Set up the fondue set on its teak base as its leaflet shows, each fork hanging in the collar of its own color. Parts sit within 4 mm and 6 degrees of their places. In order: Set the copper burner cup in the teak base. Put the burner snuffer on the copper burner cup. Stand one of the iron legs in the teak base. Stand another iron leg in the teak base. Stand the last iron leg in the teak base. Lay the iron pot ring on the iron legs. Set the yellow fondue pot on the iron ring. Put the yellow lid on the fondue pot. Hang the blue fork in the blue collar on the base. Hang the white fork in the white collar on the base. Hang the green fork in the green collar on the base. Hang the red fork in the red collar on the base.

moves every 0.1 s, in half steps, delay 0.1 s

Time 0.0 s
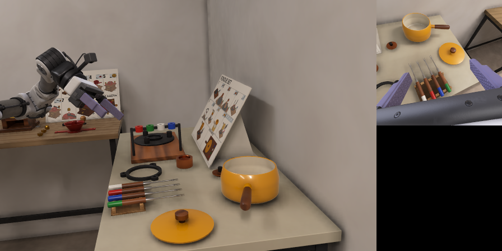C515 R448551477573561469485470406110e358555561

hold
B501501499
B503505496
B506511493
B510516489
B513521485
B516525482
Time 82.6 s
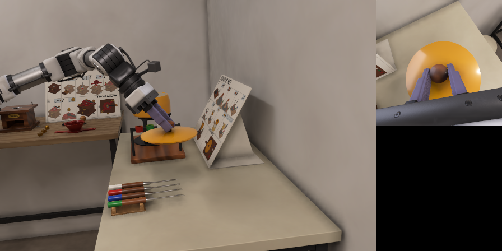C515 R485558474563578494491499400031e399518553

R483438594500480500500e470494550
R482452601500480500500e464500558
R481470607500482500500e455494560
R478482609500482500500
R478492612500482500500
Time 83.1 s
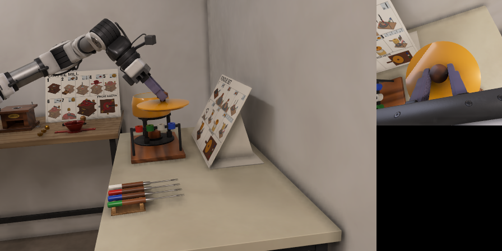C515 R480544499562578504508499400031e389514567

R480496611500482500500
R480498611500482500500
R477498611500484500500
R477498611501484499500
R477498611501482499500
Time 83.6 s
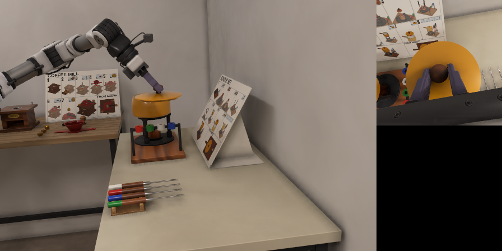C515 R474543532561578515525499403031e371514585

R478498609500482500500
R478498609500484500500
R477500611500484500500
R476504609500482500500
R477506608500482500500
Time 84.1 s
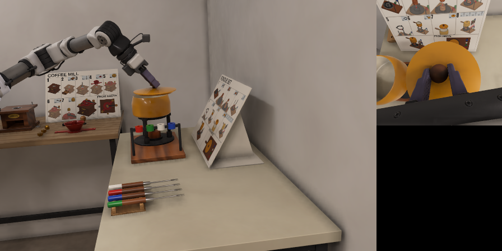C515 R468543562558578524540499408031e357516595

R477508608500482500500
R478510609500484500500
R477512608500484500500
R477514608501482499500
R479512601501484499500
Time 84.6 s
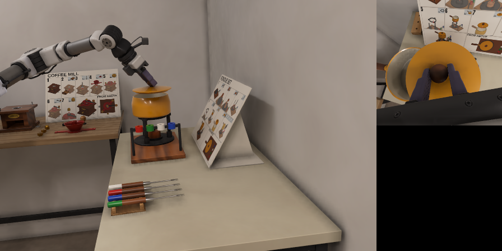C515 R462547592553578533554499416031e346520600

R483508579500488500500
R486506556500490500500
R493502528
hold
hold
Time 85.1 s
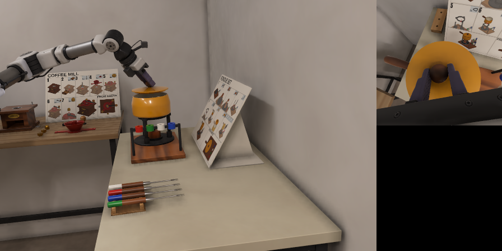C515 R459549608550578538561499421031e342522602

hold
hold
R499510499
R497524497503500500500
R499528499
R500522497
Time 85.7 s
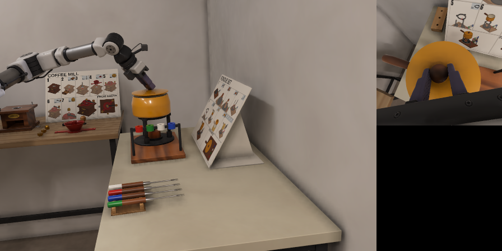C515 R459553607550578539561500421031e342523602

R499512499
hold
hold
hold
R500500500500502500519
hold
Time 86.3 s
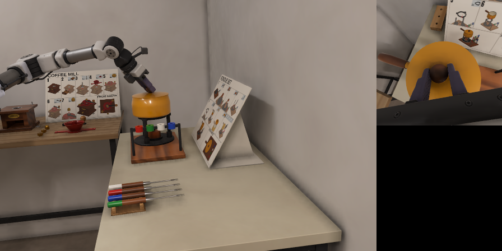C515 R459555607550577538561499421031e341525602

hold
hold
hold
hold
hold
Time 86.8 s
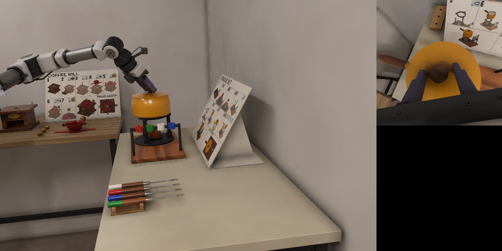C515 R459555607551577538561499421050e341525602

hold
R493488495
R484466488
R479456471504506504476
R478462450511520509500
R480486428519536515500
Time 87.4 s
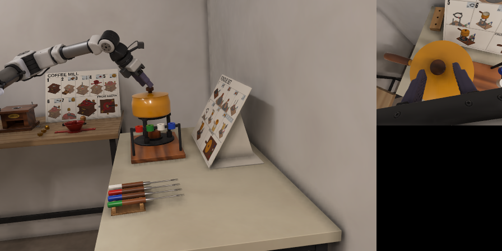C515 R455548603550578538558502418050e340521602

R488512413527550521500
R496530404531558525500
R499536401533562527500
R497536402534562526500
R496536401533562524500
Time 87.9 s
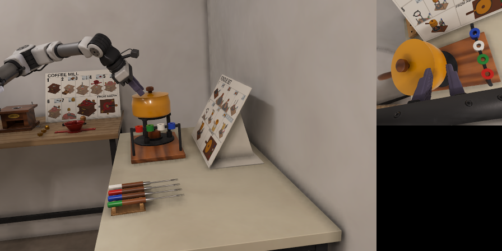C515 R453553578552578534509534407026e341516600

R496536401533562524500
R496534401533562524500e547518492
R497534402534564523500e553526492
R497536402533564521500
R496536401535562520500
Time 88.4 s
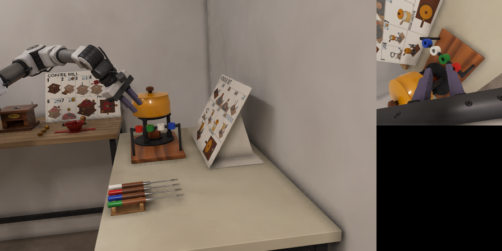C515 R452563552554579528450557435026e352516597

R496536401535562520500e559506473
R496534401535562520500e563520474
R496536401533564518500e562508464
R496534401535564517500e561490454
R496534401536564516500e563492450
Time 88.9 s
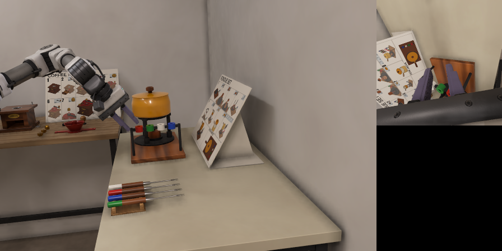C515 R451572525555581522418557495026e368517589

R496534401536564516500e569518451
R497536402535564514500e567522446
R497536402536564513500e562506437
R496534401536564513500
R494534399536564513500
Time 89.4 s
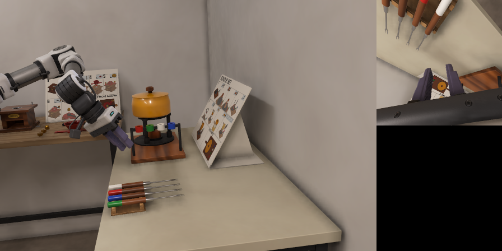C515 R450582498556581517429537560026e385518574

R496534401535564511500
R495532406534560510500
R496530416532554508500
R496524433525544507500
R498516456515530505500
